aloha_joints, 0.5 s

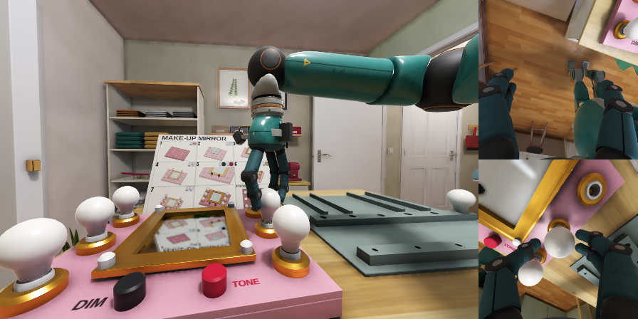R joints 97 68 -60 115 -84 97 -50, 448 -181 100, 0 0 -100, 51 -86 0, 52, tips 0 -36 145, 12 34 146, -12 34 146. L joints 27 121 21 127 -52 90 -40, 320 301 218, 0 0 -100, 0 -100 0, 126, tips 0 75 145, 12 -74 147, -12 -74 147. Torso joints 417. Base. Head -20 2. Camera 186 -31 178, 94 -34 -3, -34 -94 0
[0.473, 2.107, 0.365, 2.225, -0.906, 1.569, -0.702, 1.00, 0.000, 0.075, 0.145, 0.012, -0.074, 0.147, -0.012, -0.074, 0.147, 1.696, 1.189, -1.041, 2.015, -1.466, 1.685, -0.879, 0.42, 0.000, -0.036, 0.145, 0.012, 0.034, 0.146, -0.012, 0.034, 0.146, 0.417, 0.000, 0.000, 0.000, -0.346, 0.028]

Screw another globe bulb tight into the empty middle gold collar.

[0.482, 2.104, 0.368, 2.223, -0.903, 1.577, -0.700, 1.00, 0.000, 0.075, 0.145, 0.012, -0.074, 0.147, -0.012, -0.074, 0.147, 1.677, 1.192, -1.008, 2.019, -1.467, 1.699, -1.983, 0.42, 0.000, -0.035, 0.145, 0.012, 0.033, 0.146, -0.012, 0.034, 0.146, 0.416, 0.000, 0.000, 0.000, -0.346, 0.029]
